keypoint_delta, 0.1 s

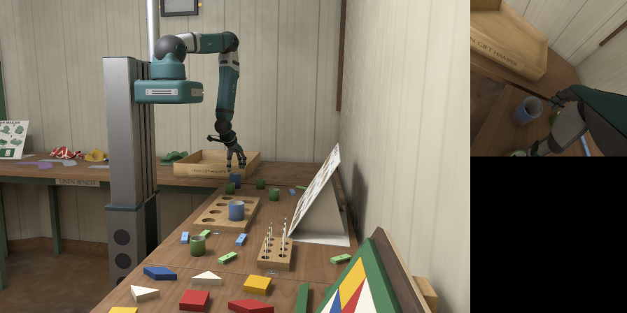R 2 344 1674, 0 100 -1, 59 1 81, 80, tips 15 -1 124, 21 94 125, 4 95 125. Base. Camera 456, 0 17 99, 100 0 0

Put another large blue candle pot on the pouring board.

R497507542505501498496501504t500499500m500500501 B500500500
